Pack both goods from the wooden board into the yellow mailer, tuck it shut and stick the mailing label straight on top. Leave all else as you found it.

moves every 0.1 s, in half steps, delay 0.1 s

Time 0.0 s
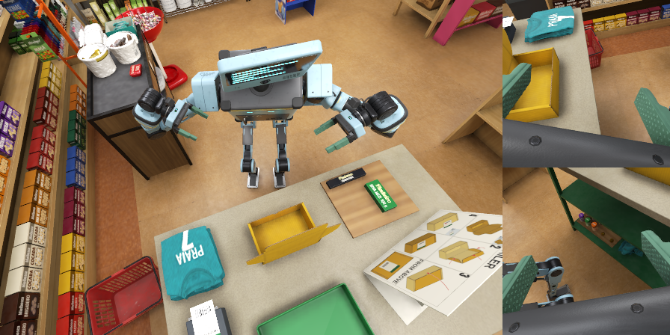C559 R436683407582552475472498404110e360721445 L549669374414542470486536592110e632707420

hold
R500496500 L500496500
R500488500e499486505 L500488500e500490500
R501478502e498476508 L501478502e499480503
R501470502e499466510 L501468502e499470503
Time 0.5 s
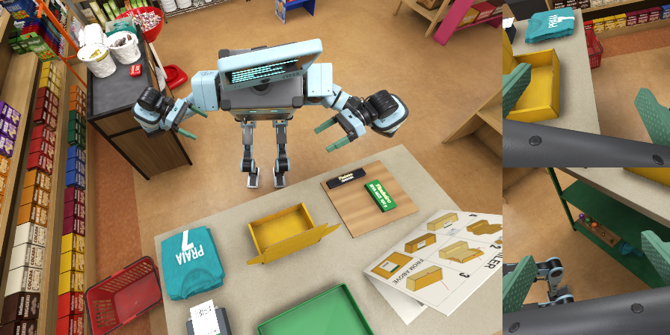C559 R436680407582552475472498404110e360718445 L549666374414542470486536592110e632704420

R500462500e496458509 L498460501e499462503
R498452501e493448509 L500452500e497456499
R498448501e493442509 L500448500e495454496
R500450500498500501500e495446508 L500452500497500499500e496456498
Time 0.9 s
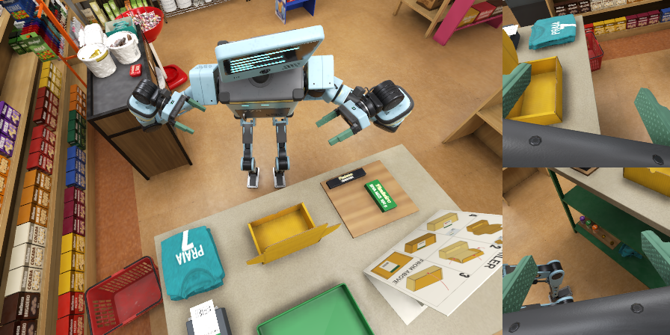C559 R436670408582552475472498404110e359706447 L549656374414542470486536592110e631695420

R500452500e497450507 L500452500e497456499
R500456500e499454505 L501454502e498456501
R500460500e501460506 L500460500e499460503
R500456500499500498500e499456505 L498458501e497458502
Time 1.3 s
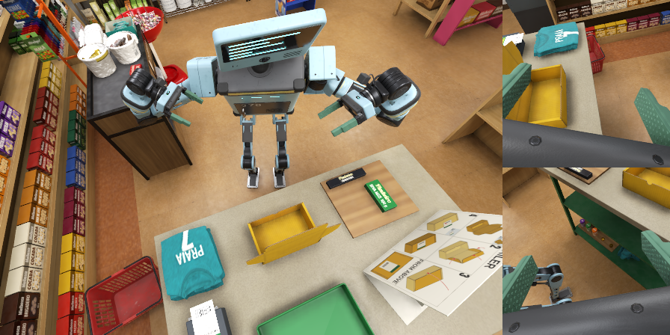C559 R436661408581552474472497404110e358698448 L549647374414542470486537592110e631687420

R500460500e500460504 L500460500e498460504
R501462502e500460504 L500460500e498462504
R501460502e500458504 L500460500e499460505
R500462500e500460504 L501462502e500460507
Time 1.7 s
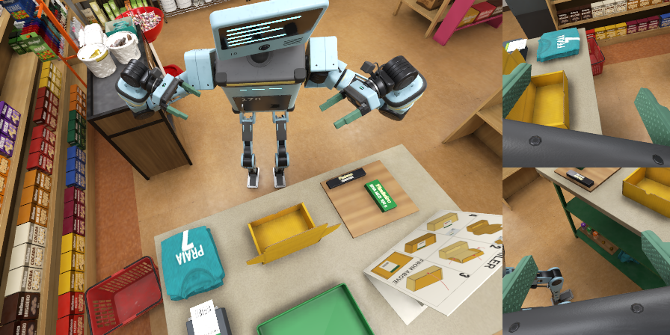C559 R436652408582551474472497404110e358689450 L549637375414542470486537592110e630678420

R500464500e502464503 L501464502e500462507
R500460500e501458506 L500458500e497460507
R500458500e502456508 L500458500e498456508
R500456500498500501500e502456508 L499458503e499454510
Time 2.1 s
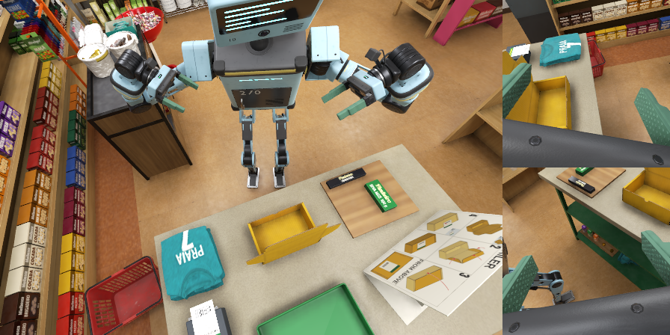C559 R436642408582551474472497404110e358677451 L549627375414542470486537592110e630667422

R500456500e502456508 L499456503498500501500e497454511
R500458500e503456510 L500458500e497456511
R500460500e504458511 L500460500500500500500e497454514
R500464500e505460516 L499464498e496454516
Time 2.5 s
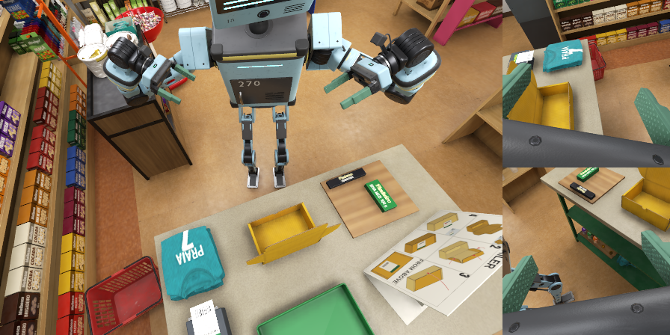C559 R436634408582551474472496404110e359670452 L549619375414541470486538591110e629659424

R499470498e506462518 L501470497e496458521
R498478497502502499500e506470518 L500482496502500499500e496466521
R501490497e504480514 L500494496e497480514
R500500496503500501500e500490507 L500504493504500500500
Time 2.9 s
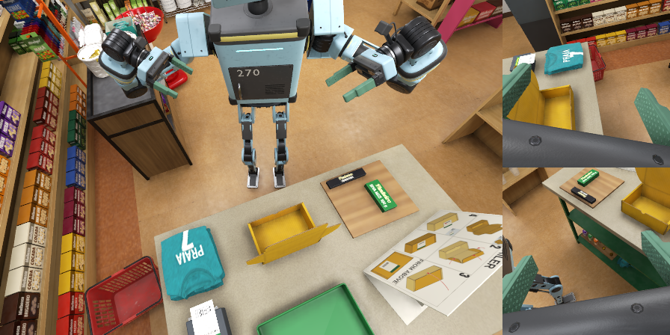C559 R436628408582551474471497404110e360662456 L549613375414542470486537592110e629650428

Re497494499
hold
R501496502
L500496504
